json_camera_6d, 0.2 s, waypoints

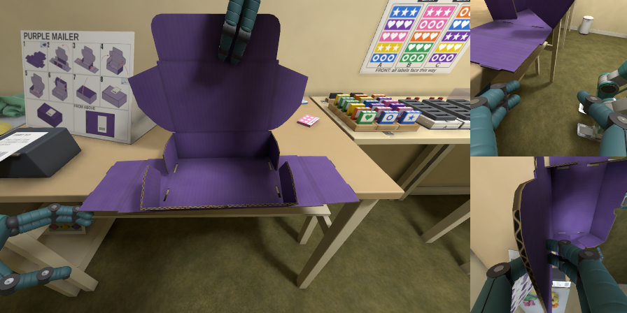R -10 -183 306, -32 70 64, 1 67 -74, 0, tips 0 -11 143, 12 2 144, -12 2 144. L -297 157 311, 84 23 50, 29 59 -76, 83, tips 0 51 145, 12 -50 147, -12 -50 147. Base. Head 0 38. Camera 1044, 0 -79 -62
{"right": {"position": [-0.010, -0.183, 0.306], "rotation": [0.949, 0.227, 0.220, 0.011, 0.674, -0.739], "gripper": 0.000, "thumb": [0.000, -0.011, 0.143], "index": [0.012, 0.002, 0.144], "middle": [-0.012, 0.002, 0.144]}, "left": {"position": [-0.297, 0.157, 0.311], "rotation": [0.463, -0.778, -0.424, 0.292, 0.586, -0.756], "gripper": 0.083, "thumb": [0.000, 0.051, 0.145], "index": [0.012, -0.050, 0.147], "middle": [-0.012, -0.050, 0.147]}, "base": [0.000, 0.000, 0.000], "head": [0.001, 0.665]}

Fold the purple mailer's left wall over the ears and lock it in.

{"right": {"position": [-0.011, -0.179, 0.310], "rotation": [0.950, 0.230, 0.211, 0.004, 0.668, -0.744], "gripper": 0.000, "thumb": [0.000, 0.013, 0.129], "index": [0.012, -0.015, 0.134], "middle": [-0.012, -0.016, 0.134]}, "left": {"position": [-0.277, 0.127, 0.301], "rotation": [0.464, -0.779, -0.423, 0.293, 0.585, -0.756], "gripper": 0.083, "thumb": [0.000, 0.051, 0.145], "index": [0.012, -0.050, 0.147], "middle": [-0.012, -0.050, 0.146]}, "base": [0.000, 0.000, 0.000], "head": [0.000, 0.661]}
